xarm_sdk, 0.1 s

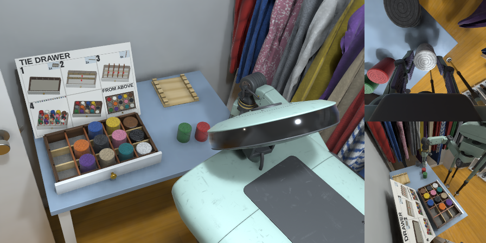R 449 -367 69, 0 0 -100, -91 -42 0, 52. Base. Camera -74 469 1056, 49 -50 -72, -61 -78 12
arm.set_servo_cartesian([449.2, -366.7, 69.2, -180.0, 0.0, -65.5])
arm.set_gripper_position(371)
base.move(0.0, 0.0, 0.0)

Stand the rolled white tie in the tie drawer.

arm.set_servo_cartesian([449.2, -366.7, 76.2, -180.0, 0.0, -65.5])
arm.set_gripper_position(314)
base.move(0.2, 0.0, 0.0)
